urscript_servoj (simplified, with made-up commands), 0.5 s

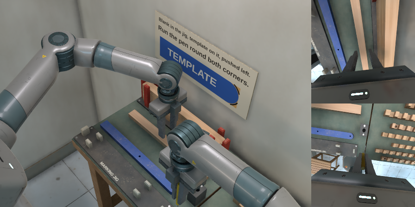R joints 95 26 -88 119 -83 91 -87, 481 -59 935, -3 0 -100, 0 -100 0, 12. L joints 96 33 -101 91 94 -82 -31, 659 179 875, 1 1 -100, 100 2 1, 44. Torso joints 633. Base. Camera 86 -416 1861, 46 52 -72, 75 -66 -1
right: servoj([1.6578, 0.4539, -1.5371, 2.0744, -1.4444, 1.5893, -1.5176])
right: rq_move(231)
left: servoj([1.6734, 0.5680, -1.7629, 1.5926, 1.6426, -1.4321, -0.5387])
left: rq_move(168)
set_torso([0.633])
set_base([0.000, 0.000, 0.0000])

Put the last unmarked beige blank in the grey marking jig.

right: servoj([1.6580, 0.4540, -1.5370, 2.0752, -1.4444, 1.5892, -1.5170])
right: rq_move(254)
left: servoj([1.6613, 0.5698, -1.7651, 1.6005, 1.6356, -1.4238, -0.5320])
set_base([0.000, 0.000, 0.0003])
